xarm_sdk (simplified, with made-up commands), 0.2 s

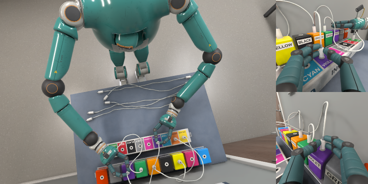R 760 -131 131, 77 64 1, 64 -76 11, 6, tips 0 -10 144, 12 13 146, -12 14 146. L 655 53 73, 77 -64 1, -63 -77 -11, 6, tips 0 11 145, 12 -12 146, -12 -13 147. Base. Camera 618 -48 992, -26 5 -97, 18 98 0
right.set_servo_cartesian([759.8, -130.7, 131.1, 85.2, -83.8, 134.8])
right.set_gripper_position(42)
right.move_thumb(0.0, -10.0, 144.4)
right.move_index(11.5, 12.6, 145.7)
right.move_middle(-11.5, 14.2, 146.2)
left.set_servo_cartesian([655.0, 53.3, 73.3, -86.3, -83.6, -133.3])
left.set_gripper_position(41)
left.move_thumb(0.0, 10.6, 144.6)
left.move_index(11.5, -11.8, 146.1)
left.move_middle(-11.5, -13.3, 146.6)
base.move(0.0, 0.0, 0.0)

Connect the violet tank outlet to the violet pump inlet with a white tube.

right.set_servo_cartesian([759.6, -131.7, 117.9, 98.3, -83.9, 121.7])
right.set_gripper_position(0)
right.move_thumb(0.0, 10.7, 132.6)
right.move_index(11.5, -3.4, 138.8)
right.move_middle(-11.5, -3.7, 138.2)
left.set_servo_cartesian([655.2, 54.3, 60.1, -97.0, -83.6, -122.6])
left.set_gripper_position(0)
left.move_thumb(0.0, -11.0, 132.8)
left.move_index(11.5, 5.1, 138.1)
left.move_middle(-11.5, 6.6, 137.6)
base.move(-0.2, -0.1, 0.0)
